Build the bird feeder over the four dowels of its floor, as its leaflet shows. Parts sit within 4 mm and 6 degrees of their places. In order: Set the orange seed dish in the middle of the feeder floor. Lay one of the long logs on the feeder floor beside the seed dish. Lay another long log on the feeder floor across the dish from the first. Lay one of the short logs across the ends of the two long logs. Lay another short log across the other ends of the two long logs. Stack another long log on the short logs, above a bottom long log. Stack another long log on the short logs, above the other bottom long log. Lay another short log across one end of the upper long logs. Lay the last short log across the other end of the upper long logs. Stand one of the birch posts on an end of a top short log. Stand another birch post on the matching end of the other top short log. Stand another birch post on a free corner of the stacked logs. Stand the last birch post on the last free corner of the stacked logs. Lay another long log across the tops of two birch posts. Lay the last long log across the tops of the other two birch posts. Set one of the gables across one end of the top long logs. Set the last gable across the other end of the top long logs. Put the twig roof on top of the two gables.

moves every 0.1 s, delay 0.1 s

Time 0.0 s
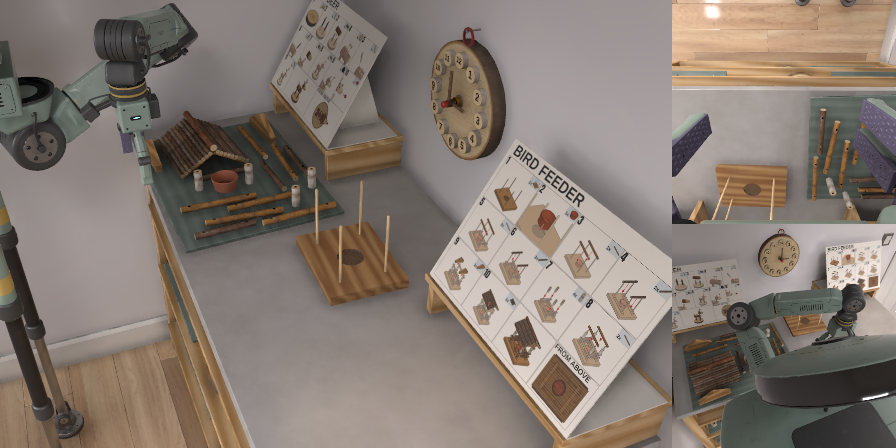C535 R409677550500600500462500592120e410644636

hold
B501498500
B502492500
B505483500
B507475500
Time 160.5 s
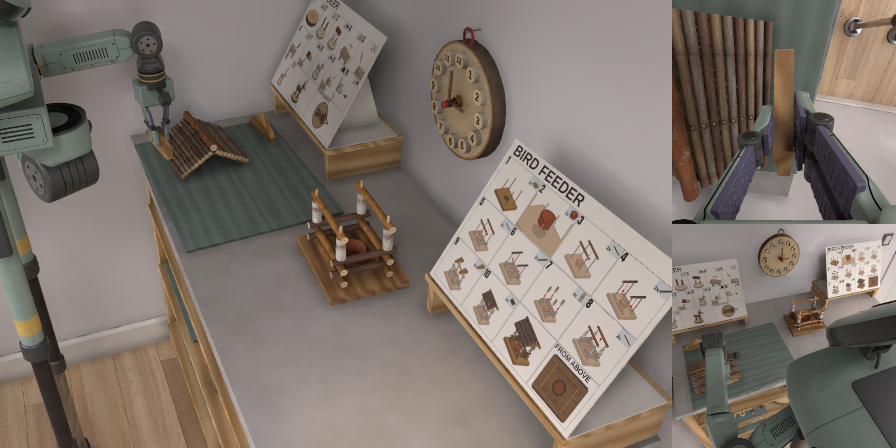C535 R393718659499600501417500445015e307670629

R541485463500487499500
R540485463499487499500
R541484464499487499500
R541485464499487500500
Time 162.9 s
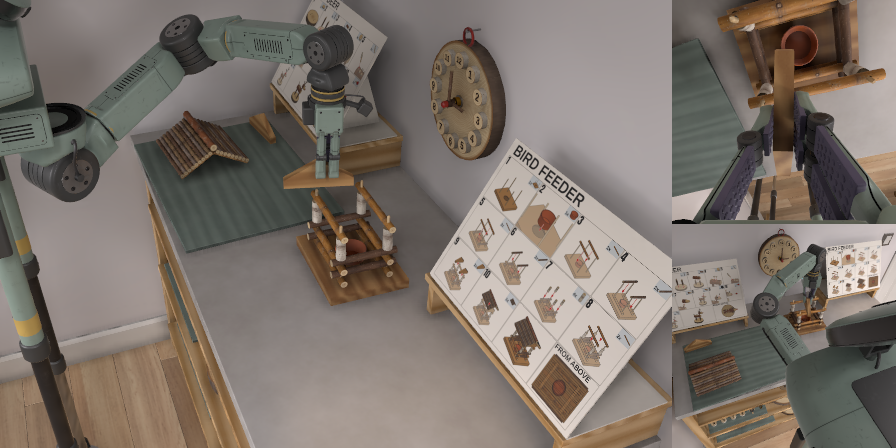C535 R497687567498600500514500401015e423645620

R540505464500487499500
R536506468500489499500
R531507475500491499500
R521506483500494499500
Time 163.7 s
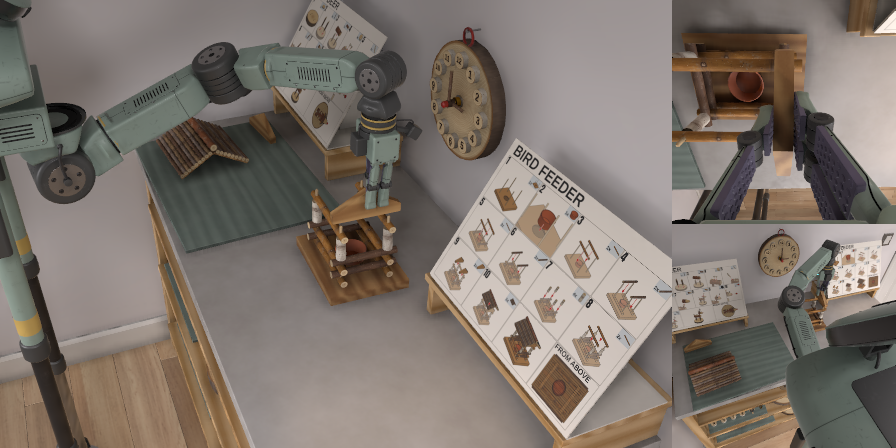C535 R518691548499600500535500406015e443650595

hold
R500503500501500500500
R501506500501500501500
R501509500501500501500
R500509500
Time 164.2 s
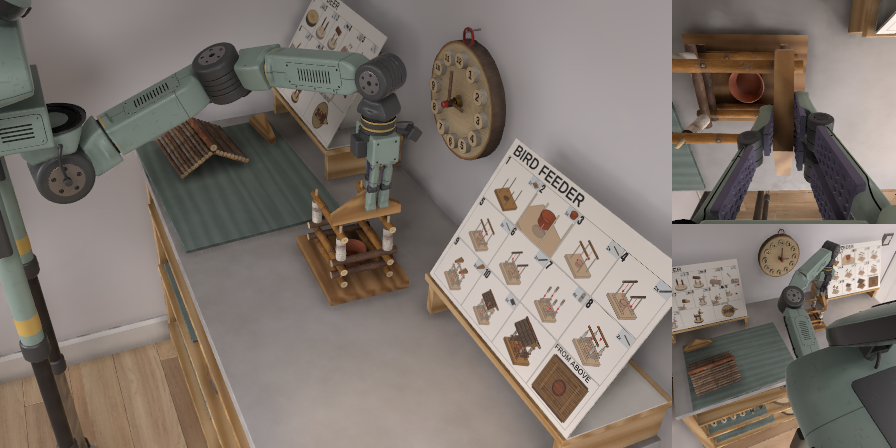C535 R518693548499600501535501406015e443650594

R499509500
R500509500
R500509500
R500507500
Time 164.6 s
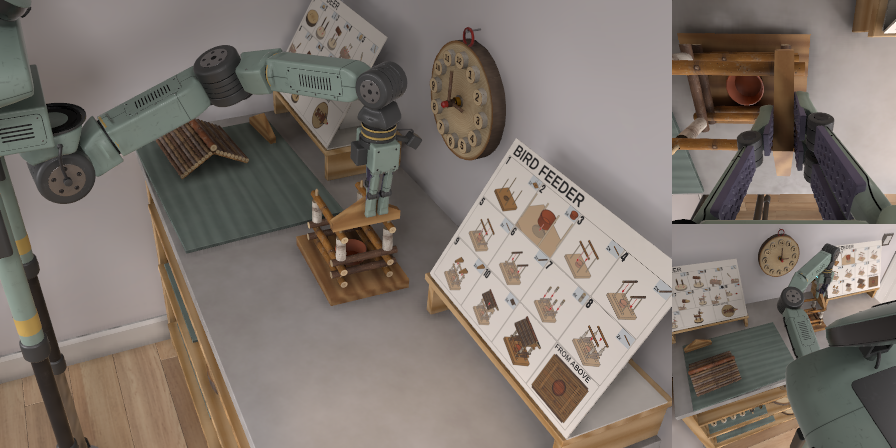C535 R518696548498600501535502406015e444652595

hold
hold
hold
R500502501500500500510
R500502501500500500509
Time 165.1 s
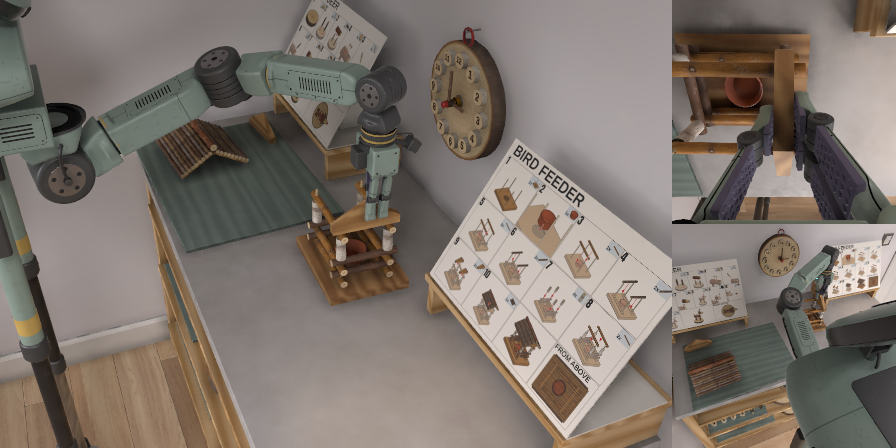C535 R518698548499600501535501406015e444652596

hold
hold
R500495499
R500487499
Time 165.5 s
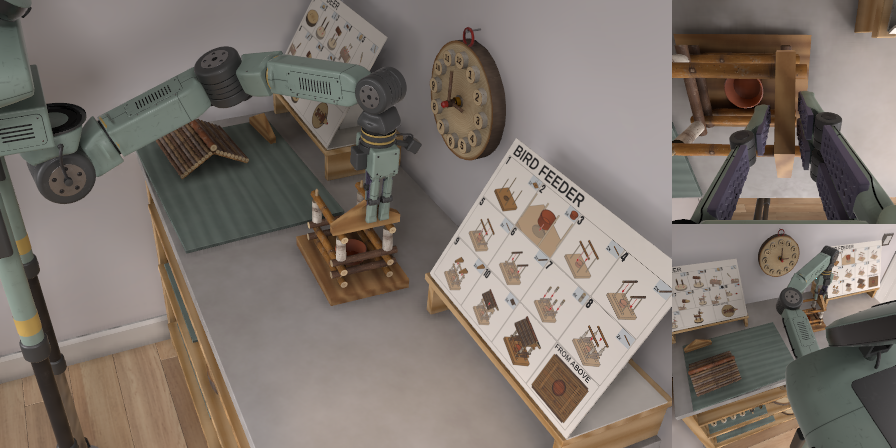C535 R518698549499600501535501406024e443652596

R500473500
R500457501
R496454509500502500500
R489464524500507500500
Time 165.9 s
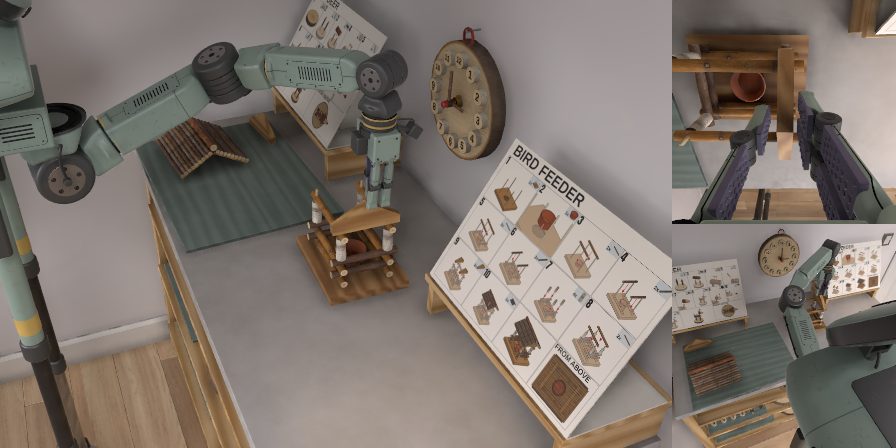C535 R518688549499600501535501406024e443648593

R484483540500510500508
R481500548500512501500
R479512550500513501500
R479516552500513501500
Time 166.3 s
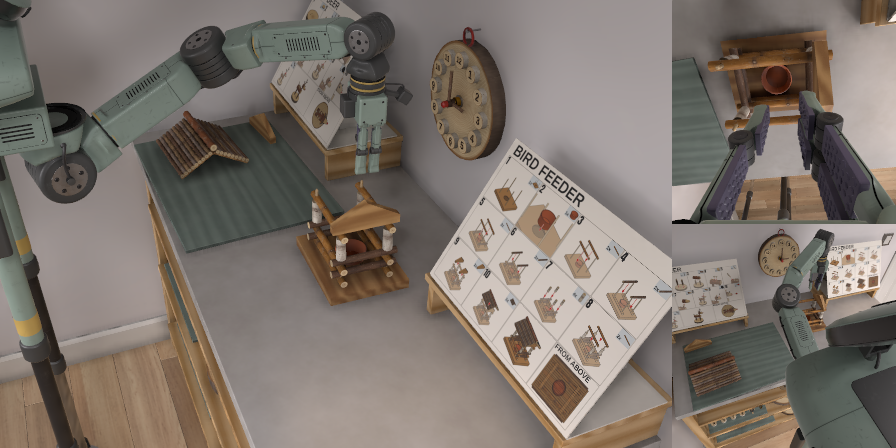C535 R512679562499600501523501403029e436644602

R479515552500513500500
R479515551500513500500
R478515551500513500500
R479515551500513501500
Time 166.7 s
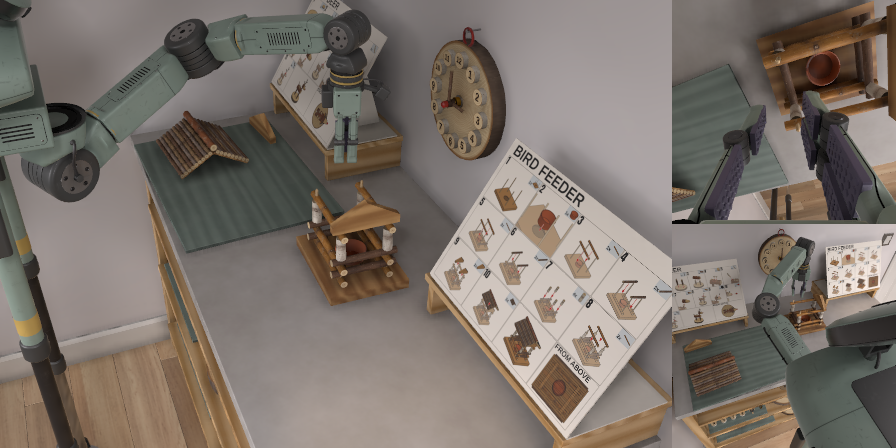C535 R503685584499600501504501400032e424647620

R479515551500513501500
R479515551500513501500
R479515551500513500500
R479515551500513500500
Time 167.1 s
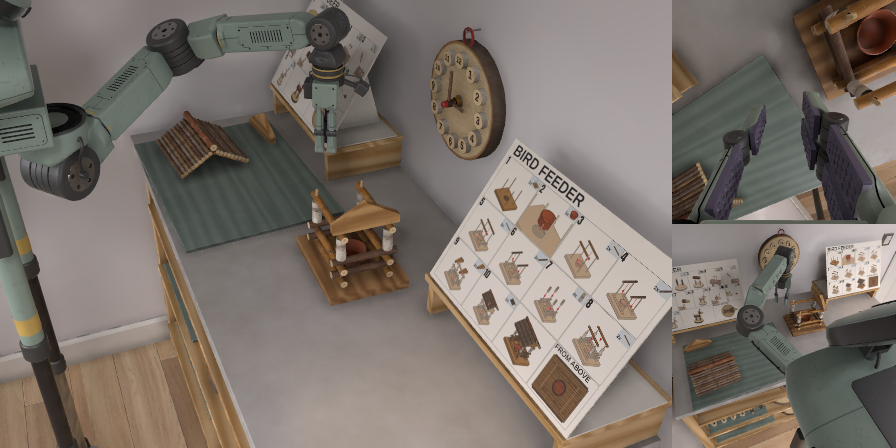C535 R494692605499600501485501401032e411652633

R479515551500513500500
R479515550500513501500
R479515551500513501500
R478515552500513500500
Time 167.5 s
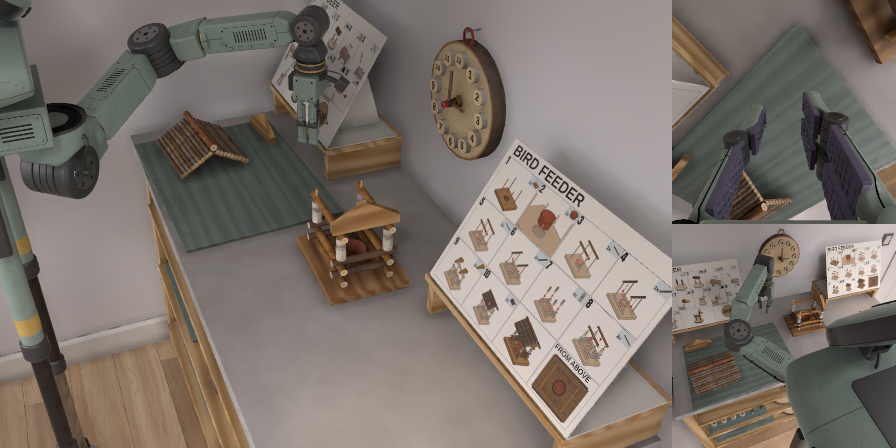C535 R485698626500600501466501406032e398658642

R479515550500513500500e473508511
R478515551500514500500e474502508
R479515551500514500500e478502506
R479515551501513500500e480507506
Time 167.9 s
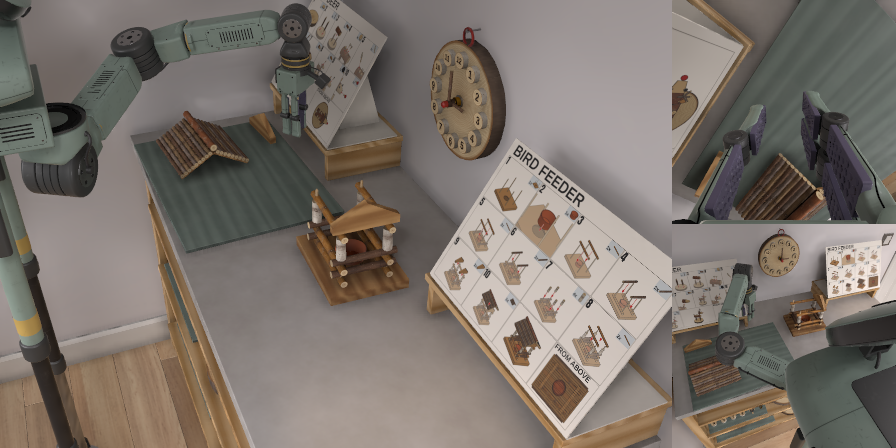C535 R476704648500600500449500414032e387661647

R479515551501513500500e483510506
R479514551500513500500e486511505
R479515551500513500500e490513505
R479516551501513500500
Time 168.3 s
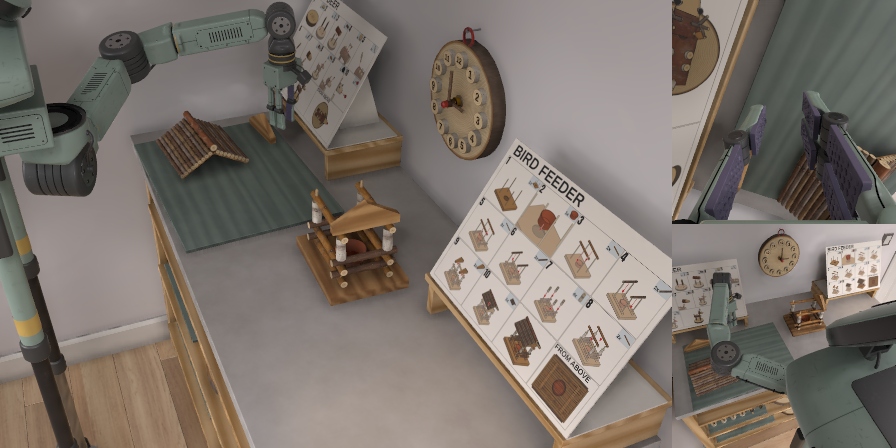C535 R467710669500600500433500425032e380665649

R479515551501513500500
R479515551500513500500
R480514547500513500500
R484512539501511500500
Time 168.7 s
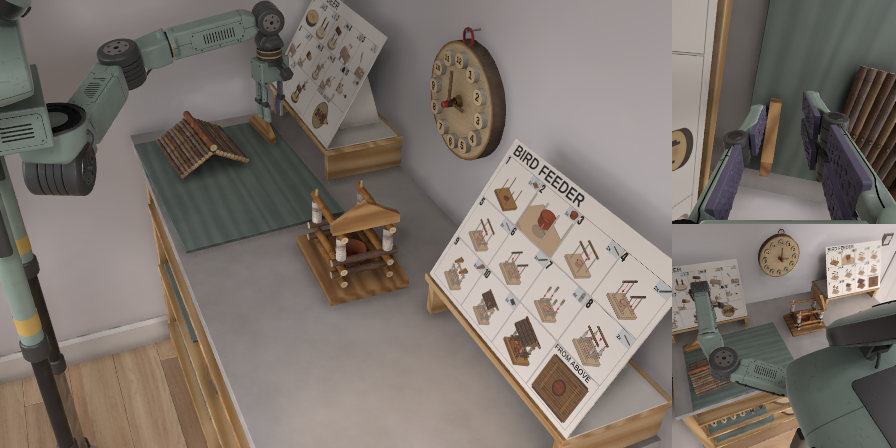C535 R457717691500600500421500439032e378670650

R488508530501508500500
R493505520501505500500
R496503511501503500500
R499501504
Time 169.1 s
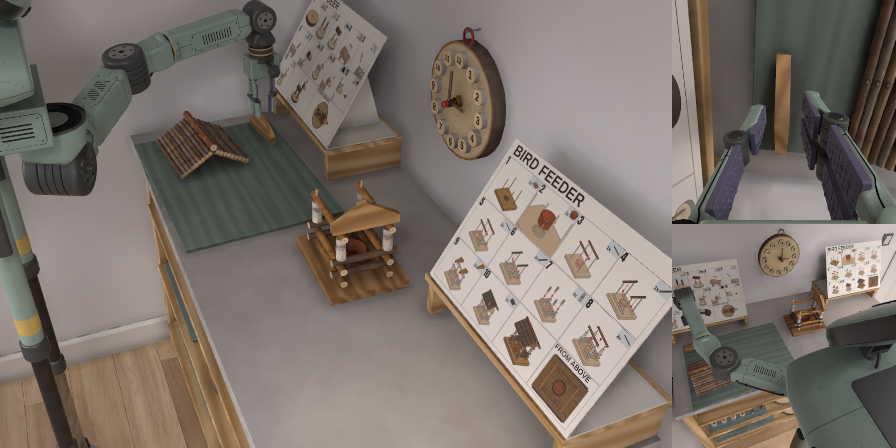C535 R452721704500600500414500449032e380672650

hold
hold
hold
R500507500
